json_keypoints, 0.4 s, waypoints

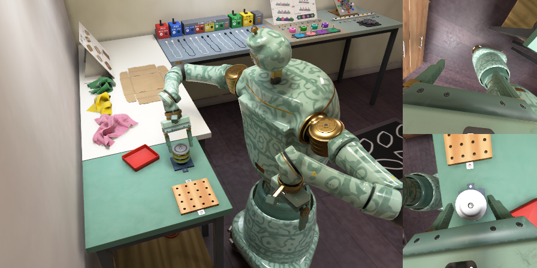R 419 -199 89, 5 41 -91, 99 -12 0, 79. L 313 320 136, -9 0 -100, 0 -100 0, 110. Base. Camera 843 780 924, -38 -71 -59, -87 50 -4
{"right": {"points": [413.8, -247.4, 198.3, 370.0, -192.6, 89.0, 468.6, -204.4, 88.6]}, "left": {"points": [323.4, 319.7, 255.3, 313.3, 254.5, 135.9, 312.8, 384.5, 135.7]}, "base": [0.0, 0.0, 0.000]}

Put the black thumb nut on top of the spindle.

{"right": {"points": [412.9, -263.2, 221.5, 362.7, -224.3, 108.2, 461.9, -223.6, 107.9]}, "left": {"points": [323.4, 319.8, 255.4, 313.3, 254.6, 135.9, 312.8, 384.6, 135.8]}}
